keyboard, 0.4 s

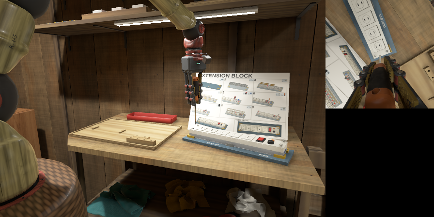R 130 163 901, 4 100 4, -85 5 -52, 27. Base. Camera 1130, 0 21 98, 100 2 0

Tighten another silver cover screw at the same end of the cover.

> d2 w2 k2 q47 l3 x27
